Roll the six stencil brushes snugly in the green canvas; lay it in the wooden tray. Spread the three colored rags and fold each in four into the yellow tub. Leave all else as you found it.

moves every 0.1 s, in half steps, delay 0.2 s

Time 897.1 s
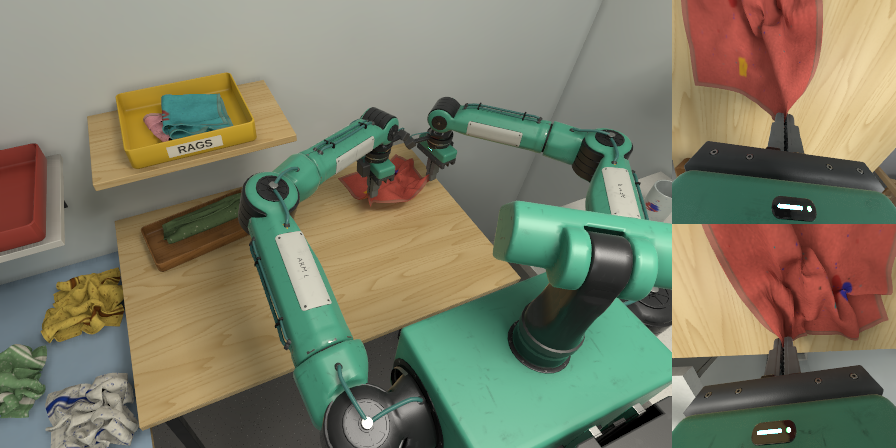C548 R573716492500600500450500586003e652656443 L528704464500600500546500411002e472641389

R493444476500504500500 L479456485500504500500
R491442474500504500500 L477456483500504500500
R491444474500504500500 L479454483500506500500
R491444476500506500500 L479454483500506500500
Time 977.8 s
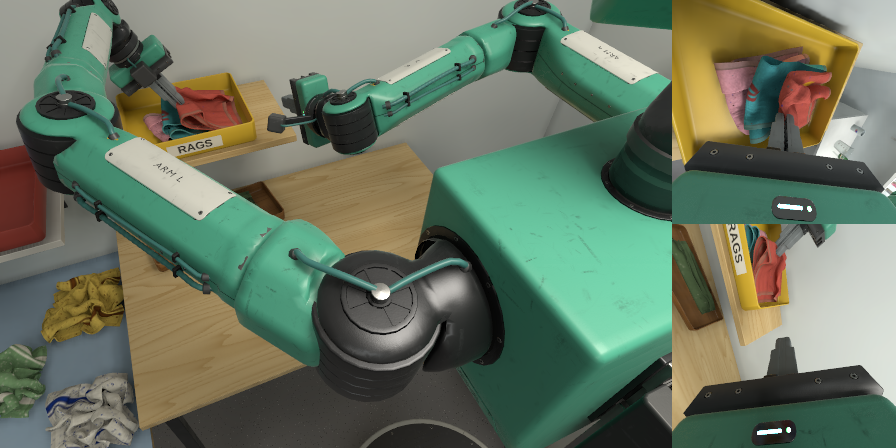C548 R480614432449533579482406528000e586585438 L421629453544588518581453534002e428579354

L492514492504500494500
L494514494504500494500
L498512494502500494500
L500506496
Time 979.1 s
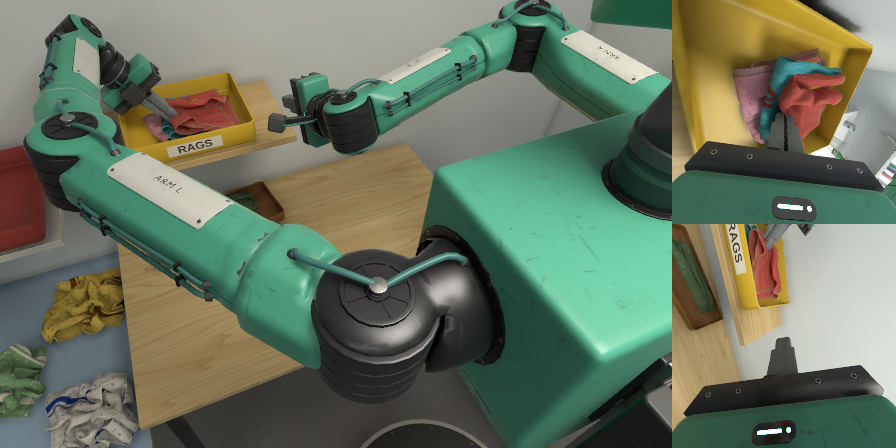C548 R480614432449533579482406528000e586585438 L417635451551583521577445532002e427585353

L500500494500502498500
hold
L504498498500500500500
hold
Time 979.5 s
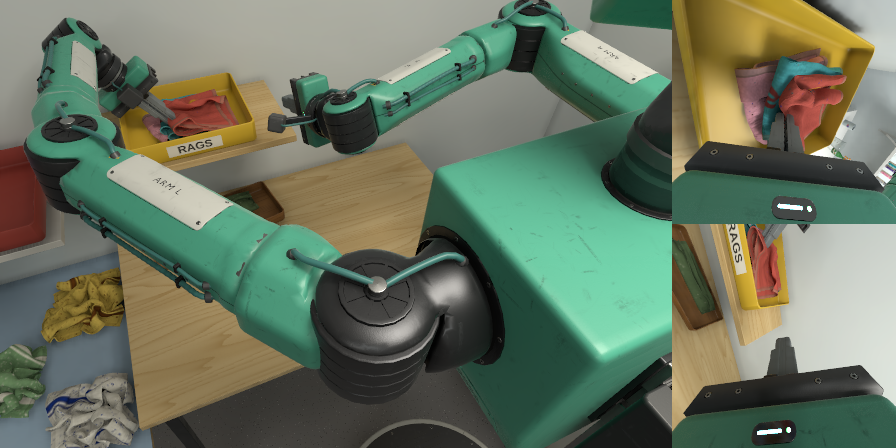C548 R480614432449533579482406528000e586585438 L415636451552583521577444532002e427586354

hold
hold
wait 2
L506498498
hold
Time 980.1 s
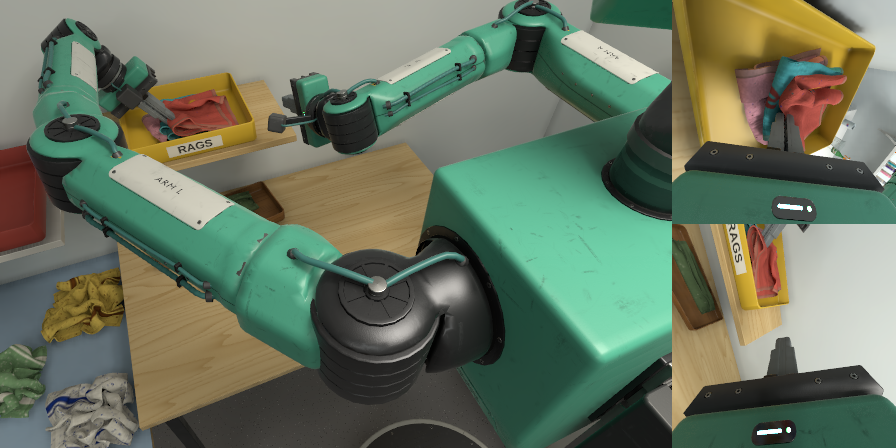C548 R480614432449533579482406528000e586585438 L415636451552583521576444532002e427586354

hold
hold
L506496496500500500524
hold
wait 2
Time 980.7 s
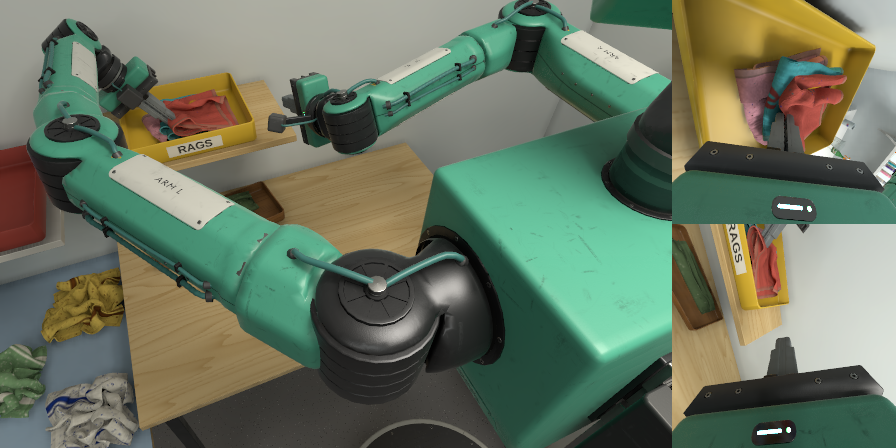C548 R480614432449533579482406528000e586585438 L416636451552583521576444532007e427586354

hold
hold
L500494496
L494486492
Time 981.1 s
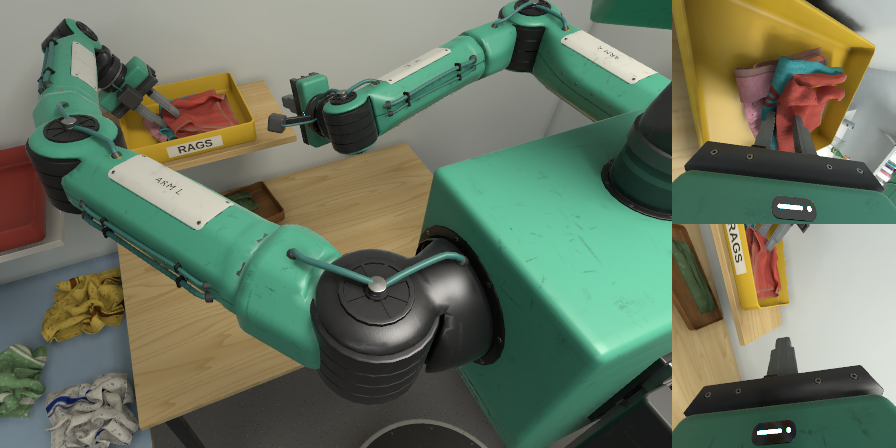C548 R480614432449533579482406528000e586585438 L416636451552583521576444532026e427586354

L490476491
L483468489500500502500e513484513
L483462489498500504500
L485456489496500508500
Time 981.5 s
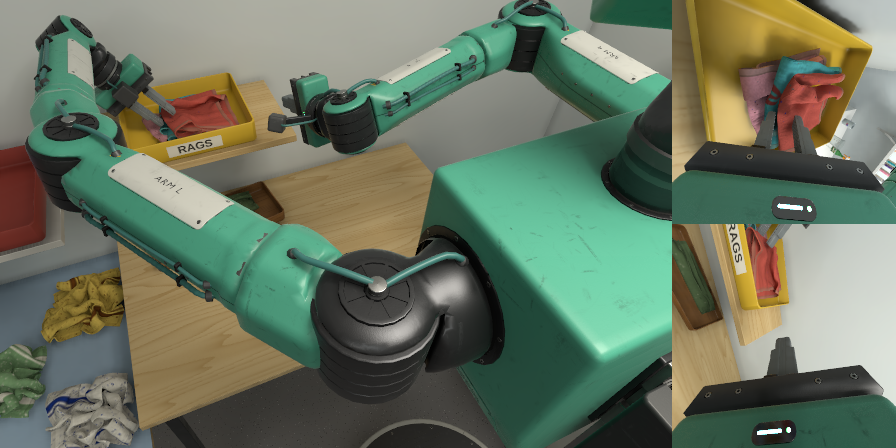C548 R480614432449533579482406528000e586585438 L414634450552583521576444532026e427585354

L494458490497500514500
L504460496495500516500
L518466501493500516500
L536468508493500518500
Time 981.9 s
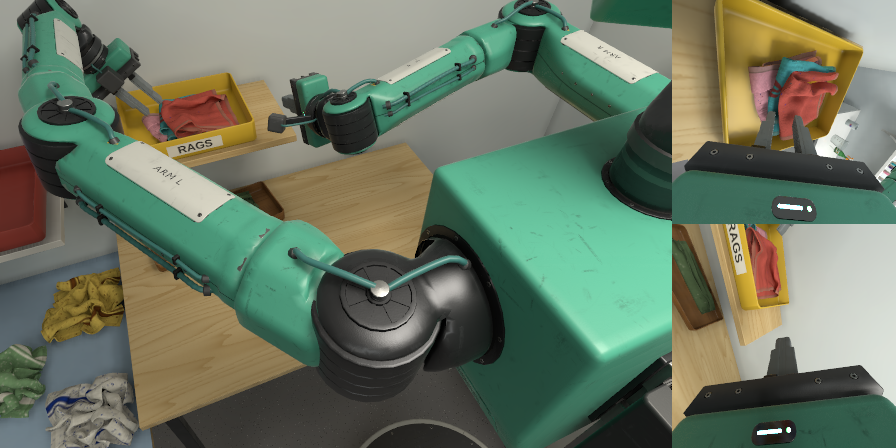C548 R480614432449533579482406528000e586585438 L410626448547586520580449533026e427579354

L545476510493500518500
L547484512493500518500e515476517
L545492512493500516500e519478521
L545496512495500514500e517482523
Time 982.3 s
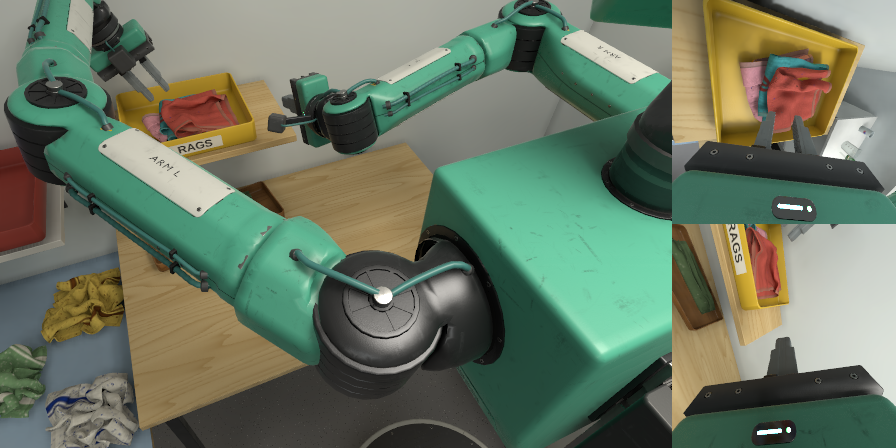C548 R480614432449533579482406528000e586585438 L415620450535592515585462535026e428573353

L543498512495500512500
L541498512495500510500
R504498498 L537500510496500510500
L530500507498500508500
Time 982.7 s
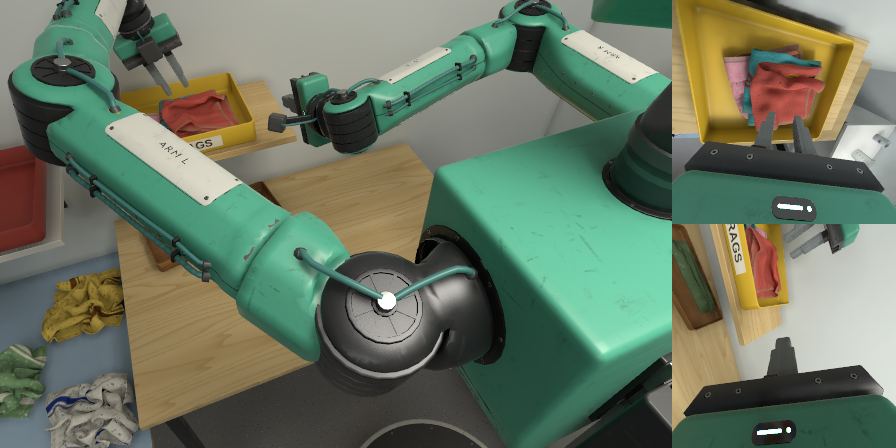C548 R480614432449533579482406528000e586585438 L424619453525596510589473537026e430568355

L518500503498500504500
hold
hold
hold
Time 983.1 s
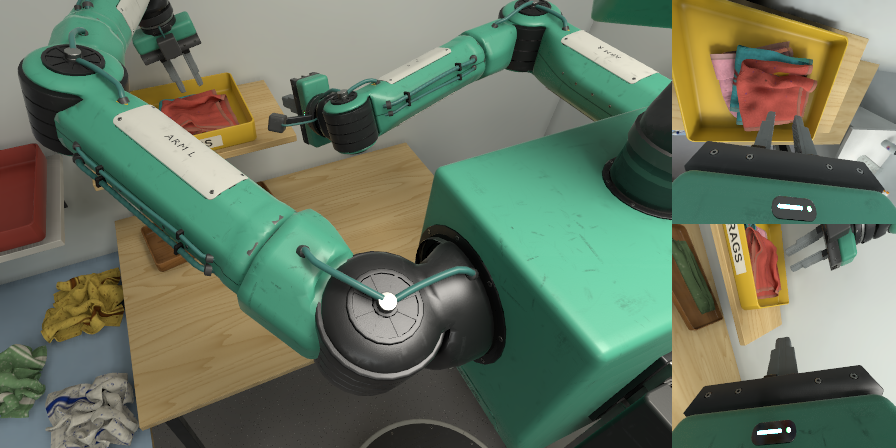C548 R480614432449533579482406528000e586585438 L430619455519598508590479537026e432566357

hold
L510502500502500504496
L514508501502500506500
L518514501504498508500
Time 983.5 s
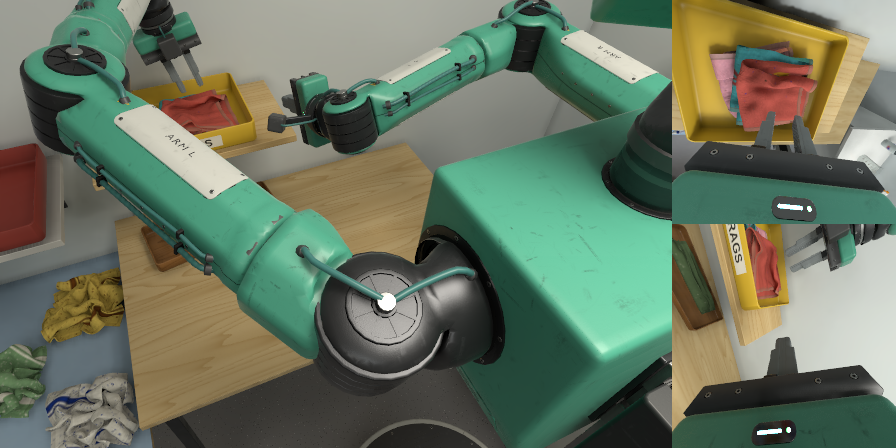C548 R480614432449533579482406528000e586585438 L429620455519598508590479537026e432567358

L518520503505498512500
L518520503505498512500
L518520505507500512500
L516522505507500512500e504498506
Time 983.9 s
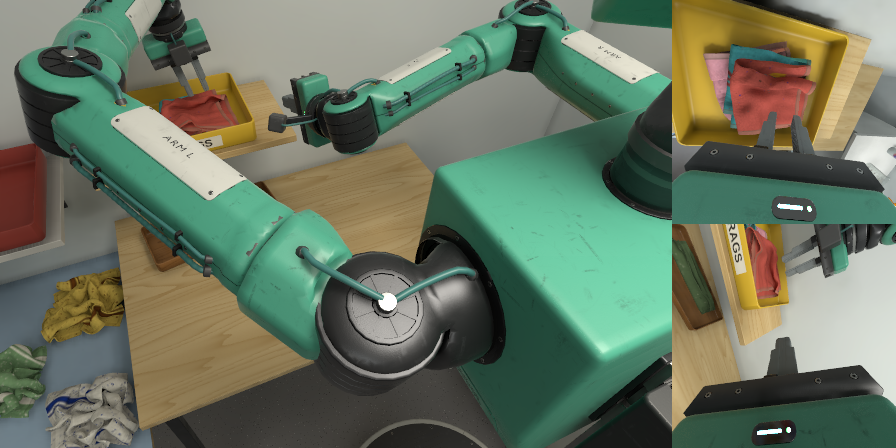C548 R480614432449533579482406528000e586585438 L432623456513599511591484538022e432566356

L516522503505498512500
L514520503505498512500
L514520501507500512500
L510524502506500510500
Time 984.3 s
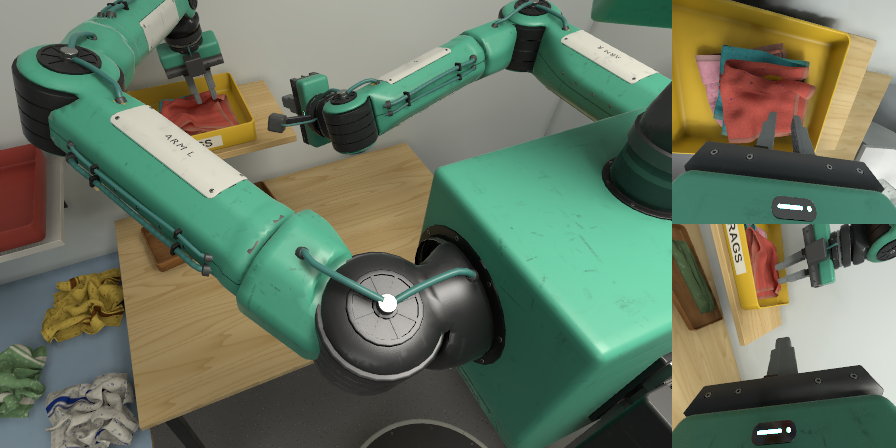C548 R480614432449533579482406528000e586585438 L435628458504599515592490538022e431565356

L508524504504498510500
L506526508504498510500
L507524512506500510500
L503518512504500508500
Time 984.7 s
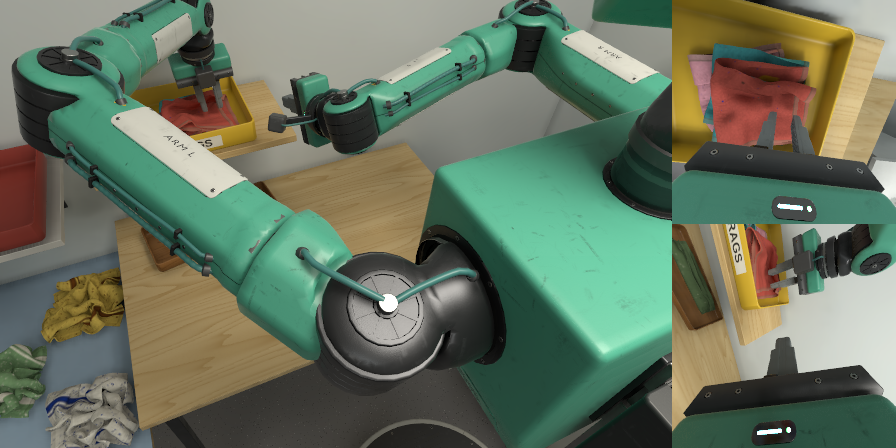C548 R480614432449533579482406528000e586585438 L437634459496598519592496538022e431566356

L497510514502500506500
L493506518
L491502522
L491498524e521512529
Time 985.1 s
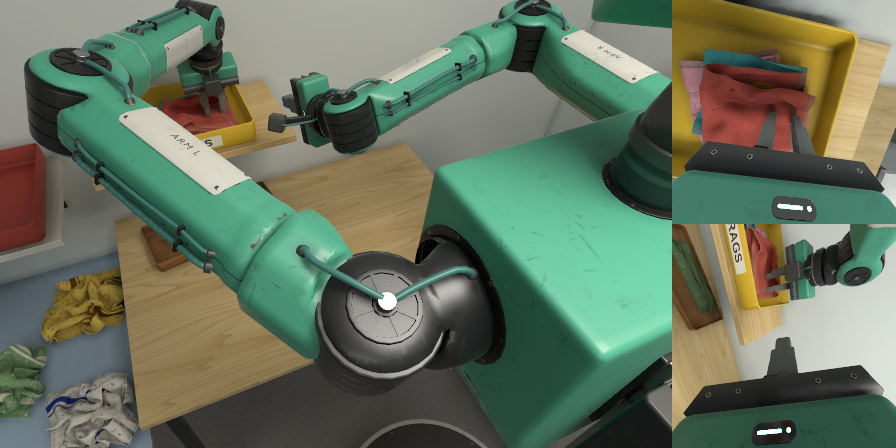C548 R480614432449533579482406528000e586585438 L436638462491597522592500539022e432568358

L491496522e523506529
L493496522
L491494522
L493496522
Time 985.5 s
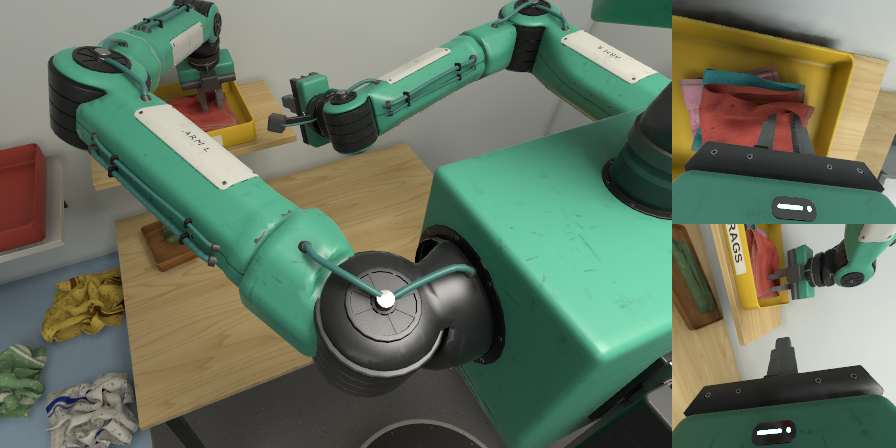C548 R480614432449533579482406528000e586585438 L434639467491597522592500538022e436569363

L493496518
L497496514
L498496510
L500496504
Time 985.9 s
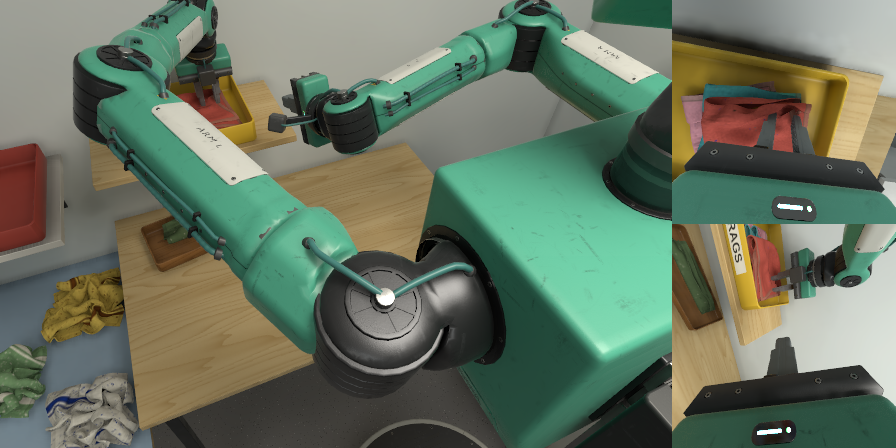C548 R480614432449533579482406528000e586585438 L431639472491597522592500538022e439571367

hold
hold
L504496496
L506496494
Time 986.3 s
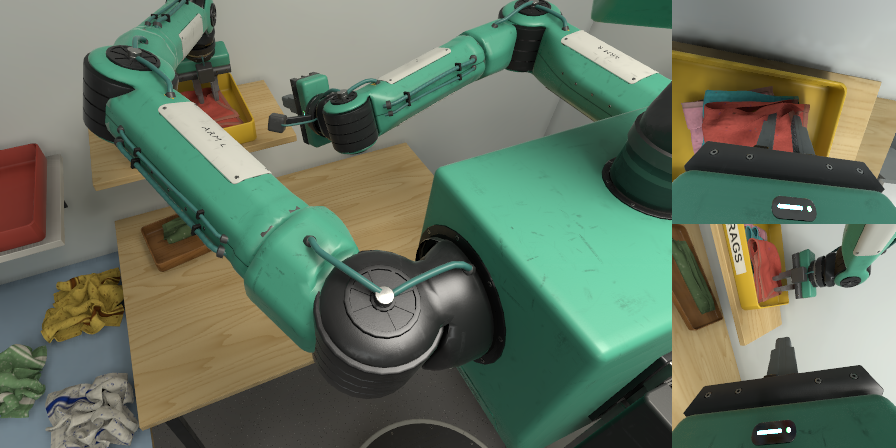C548 R480614432449533579482406528000e586585438 L431639474491597522592500538022e441572369

L505498490502500500500
L507498488
L507498486
L507498486
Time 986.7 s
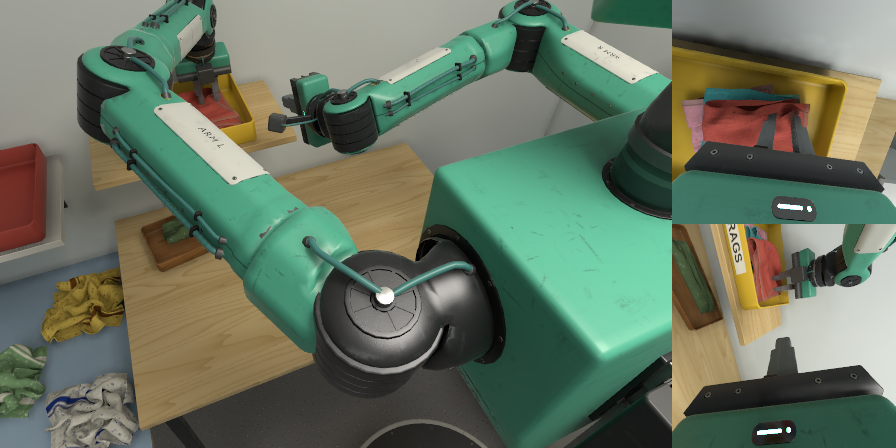C548 R480614432449533579482406528000e586585438 L431639473491597523592500538022e440572367

L507498488
L507498488
L505498488
L505498488
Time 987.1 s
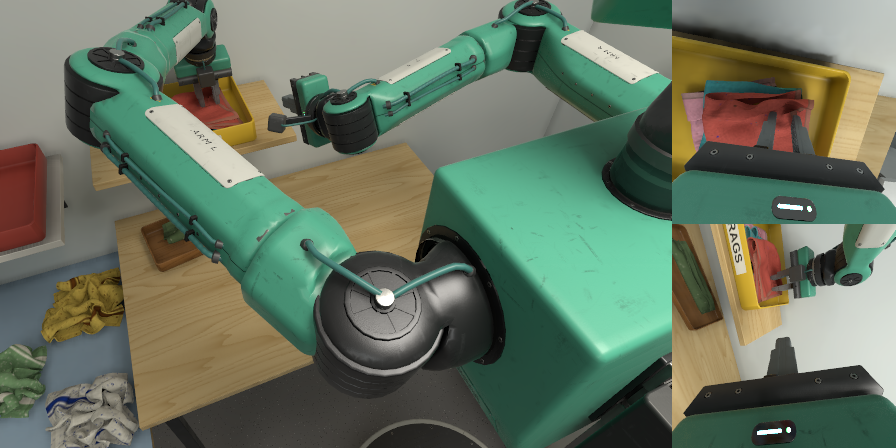C548 R480614432449533579482406528000e586585438 L432639470491597523592500538022e438571365

L506498492
L506498494
hold
L504496498
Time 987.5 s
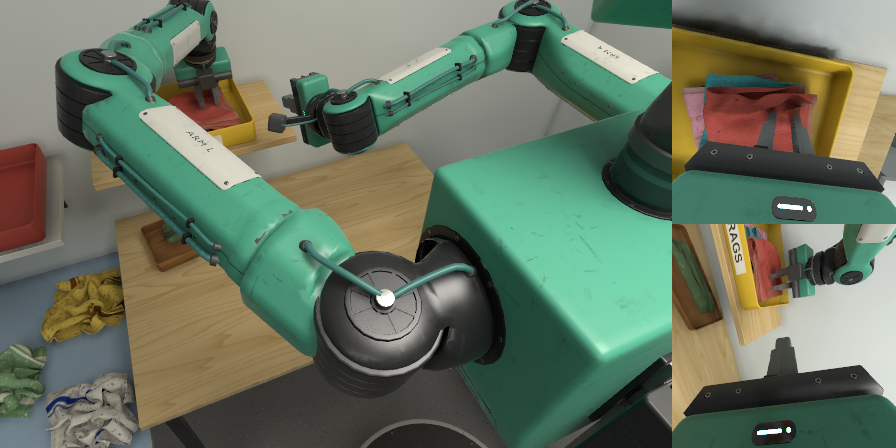C548 R480614432449533579482406528000e586585438 L432639469491597523592500538022e436571363

hold
hold
L506498494
L506500492
L505500488500502502500
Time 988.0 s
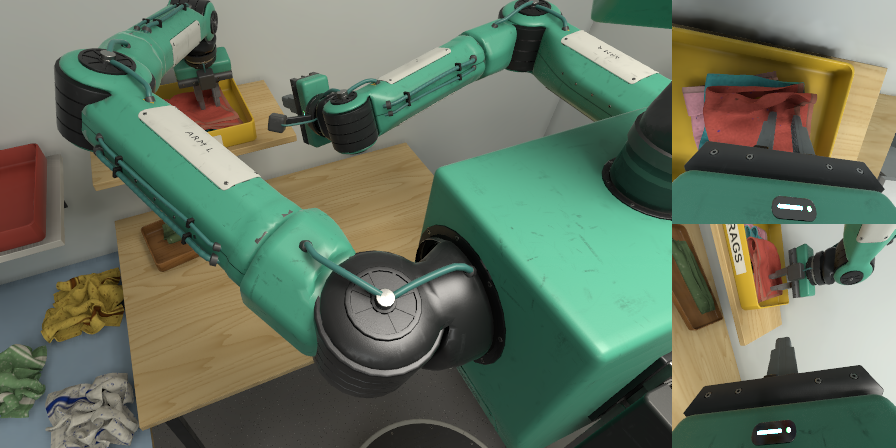C548 R480614432449533579482406528000e586585438 L432639468491597523592500538022e436570363

L505498486
L507498486
L507498486
L507498486
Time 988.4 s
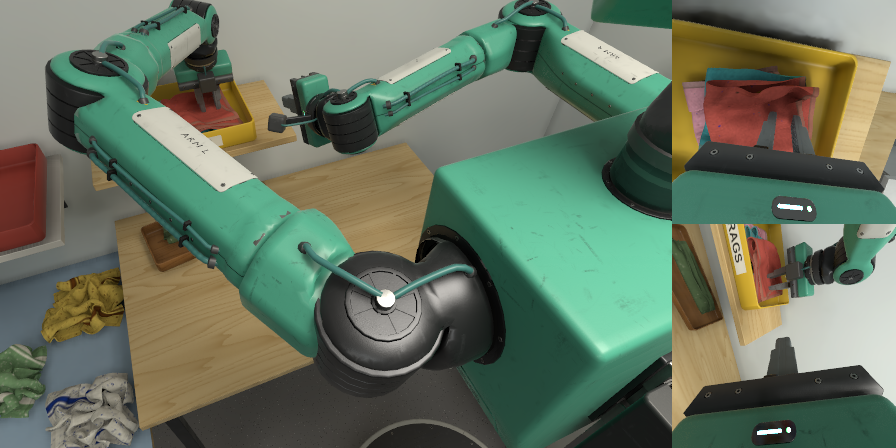C548 R480614432449533579482406528000e586585438 L433639466490597523593500538022e435570361

L505498488e500498498
L505498490e502498502
Le504500506
L504496496
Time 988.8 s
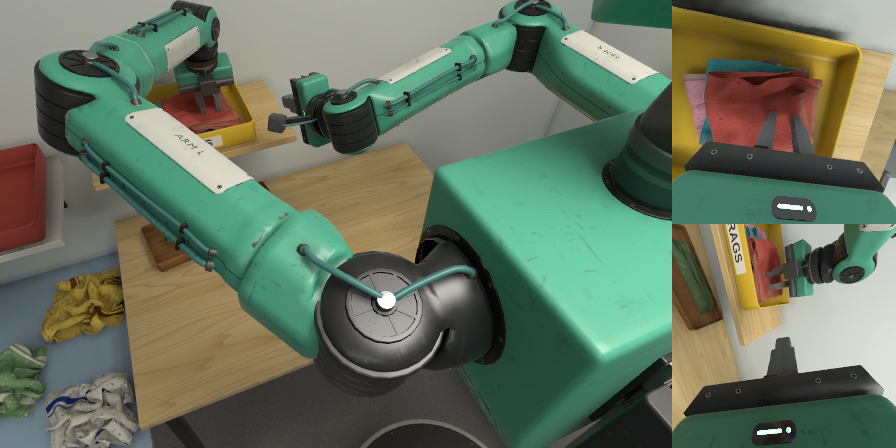C548 R480614432449533579482406528000e586585438 L434639464490597523593500538022e433569359

hold
hold
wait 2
L504484496500498500538
L504470496
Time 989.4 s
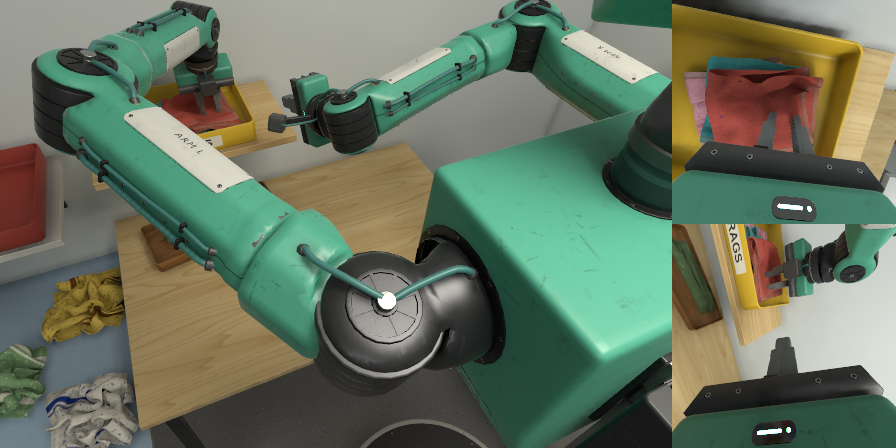C548 R480614432449533579482406528000e586585438 L434639463490597523593500538022e433568359

L504458494500500496500
L504452492502500490500
L497450488501500482500
L489452485503502476500
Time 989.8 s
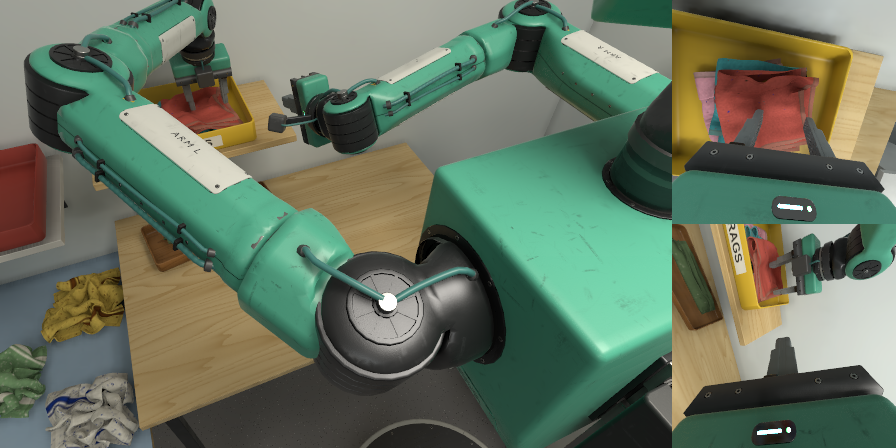C548 R480614432449533579482406528000e586585438 L434633463493597523592498538060e433566358

L479458479503502474500
L473460475503500474500e487508483
L471464473503500476500e487510483
L471466471503502478500e487514485
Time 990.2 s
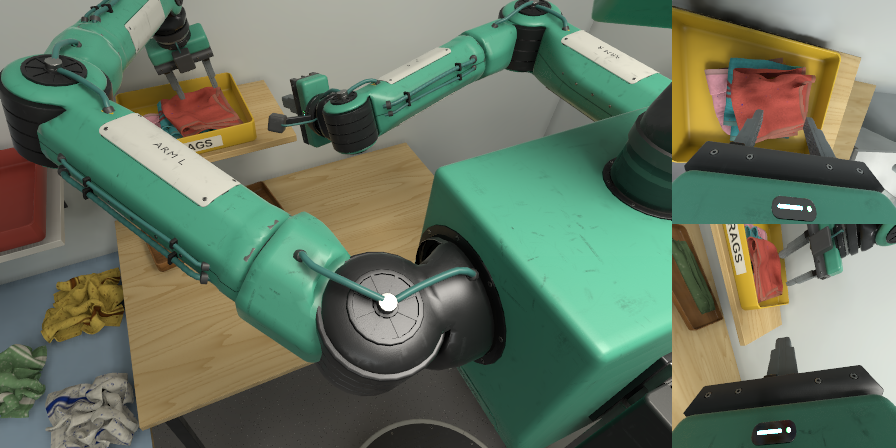C548 R480614432449533579482406528000e586585438 L430623459510596524591481537060e429567353

L475476475501502482500e494510492
L481484481501500488500
L494492490
hold
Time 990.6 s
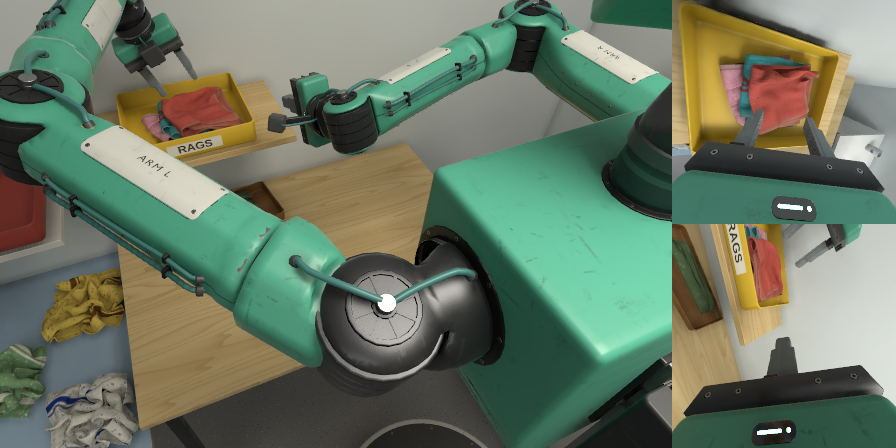C548 R480614432449533579482406528000e586585438 L423618454525593526587467536060e425568347

L504498500500500500500
hold
hold
hold
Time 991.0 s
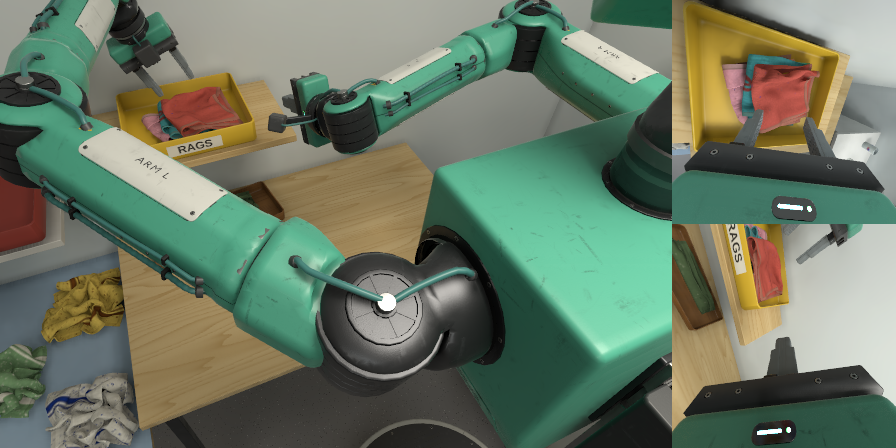C548 R480614432449533579482406528000e586585438 L422617454526593526587465536060e425568347

hold
hold
L502498498
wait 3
R524502501494500498540 L507492480500500504540
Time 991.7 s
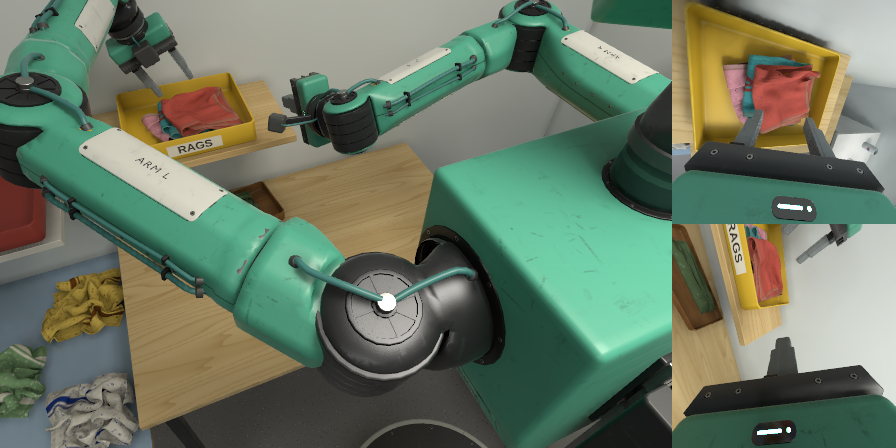C548 R480614432449533579482406528000e586585438 L422617454526593526587465536060e425569347

R548506502490502495540 L508486458502498508540
R570510503486502491540 L511480437503498512540
R584510504481504489540 L512480421503498516521
R592514505479504487540e573502522 L512484417503498518500e476482419
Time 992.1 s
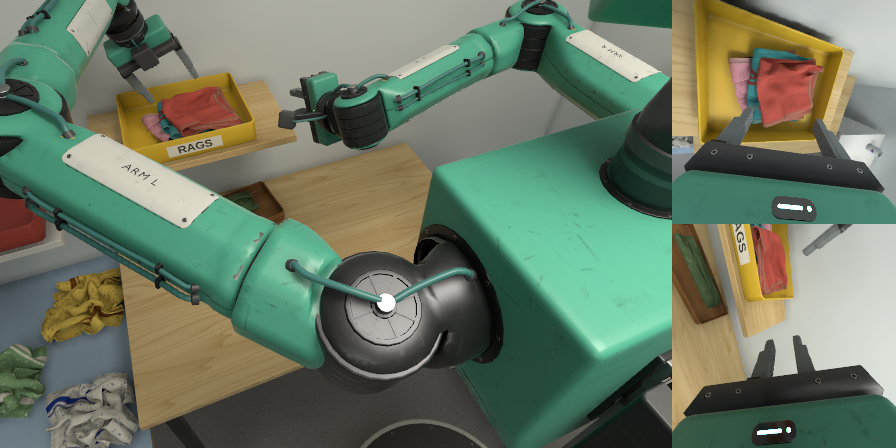C548 R486615432451539578480408533037e590586440 L422616448522594527588469537099e422567341

R592516505477504487540e579500522 L512488417503498516500
R592516507479504489524e579502516 L512492419503502514500
R591516510479504489500 L510498419501508514500
R590518508479504487500 L510502417499510514500
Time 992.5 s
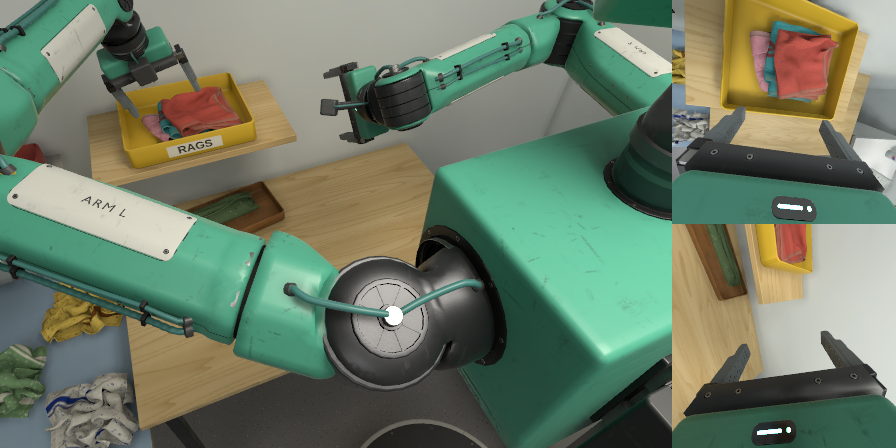C548 R505618434457555572473416548110e605586444 L424613431510595530590479537110e417563323

R590516506479504487500 L512504417499510514500
R592514505479504487500 L514506417499512514500
R590514508479504487500 L514508417499512514500
R586514508479504489500 L514510423499510512500
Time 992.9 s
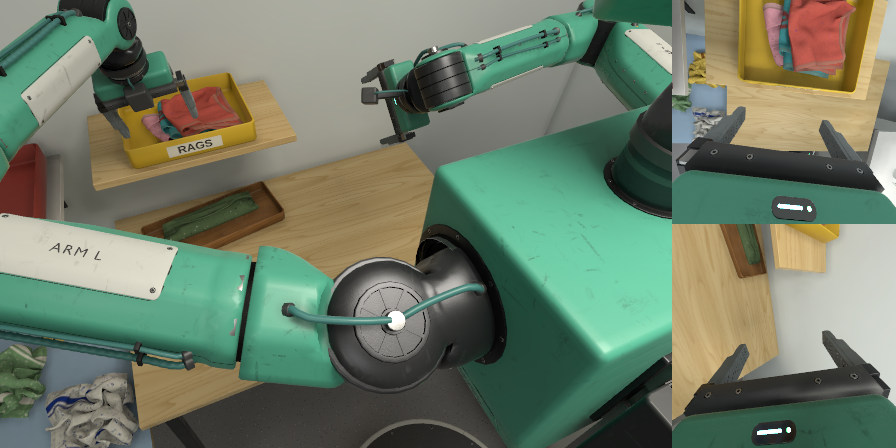C548 R524622435464569563467427560109e622588447 L426614413502595530595489530110e413566306

R576512506482504491500 L513512431498508510500
R562510503486502491500e558496493 L509512445500508508500
R542508502490502493500 L508510462500506506500e503510470
R522502501 L505504480
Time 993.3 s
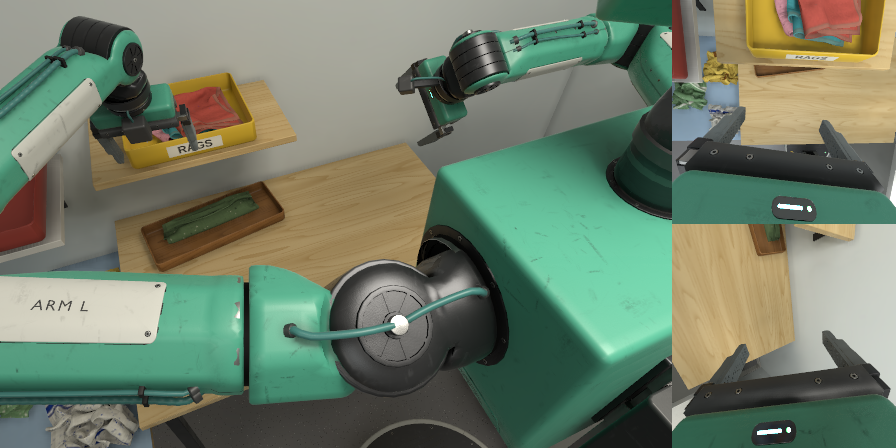C548 R542625437471580553463440571109e640589446 L428617397495595530597498524110e412572291

hold
hold
hold
L504498498500500502500
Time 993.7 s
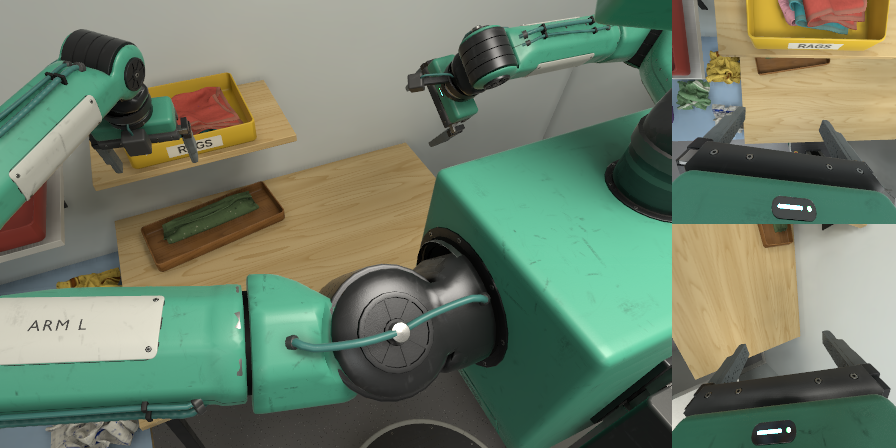C548 R545626437474582551462443573109e646588445 L428618394494595530598499522110e413573286

R504498498
hold
hold
hold
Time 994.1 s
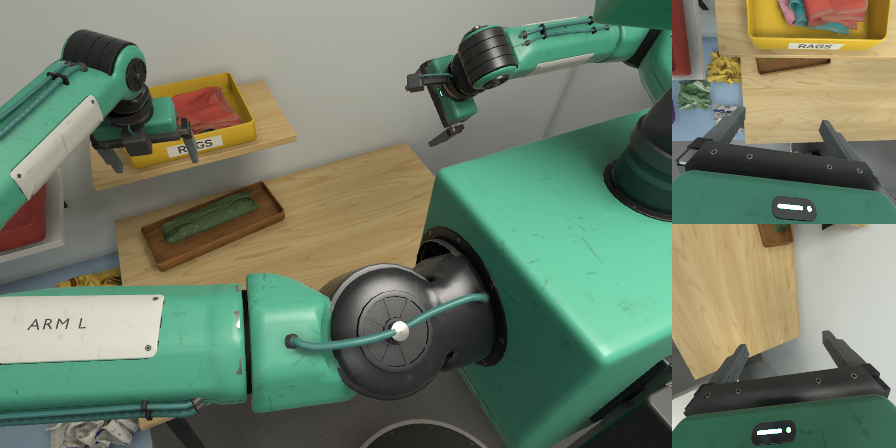C548 R545626437474582551462443573109e645588445 L428618394493595530598500522110e413573286

hold
hold
hold
hold
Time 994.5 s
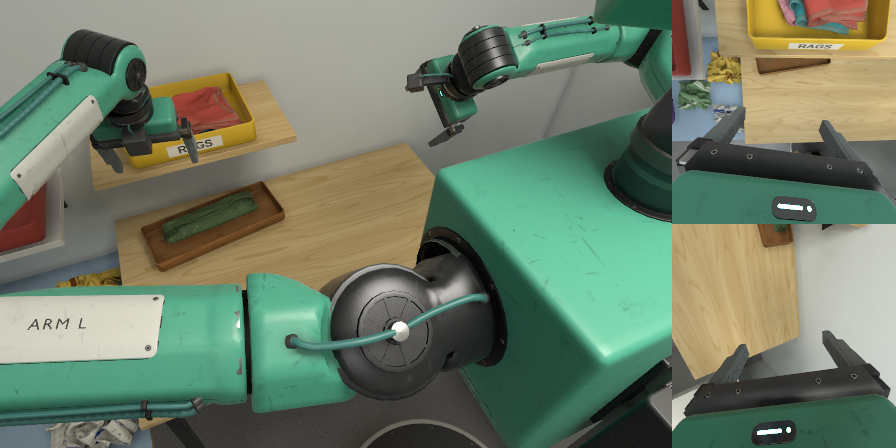C548 R545626437474582551462443573109e645588445 L428618394493595530598500522110e413573286

hold
hold
hold
hold
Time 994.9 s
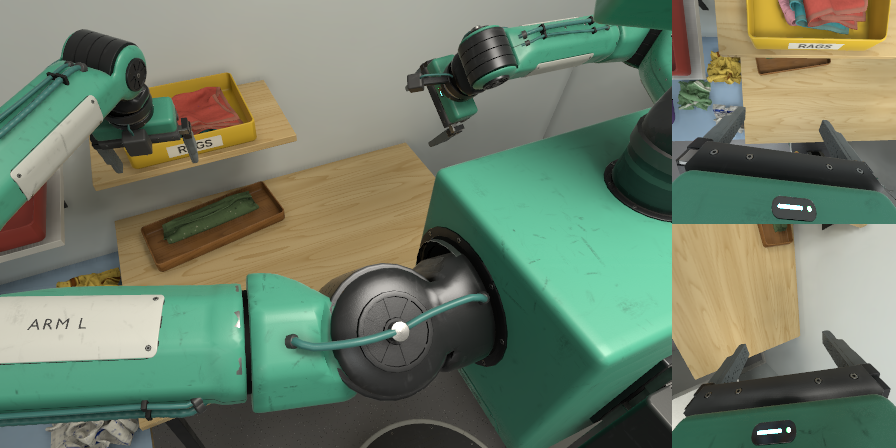C548 R545626437474582551462443573109e645588445 L428618394493595530598500522110e413573286

done
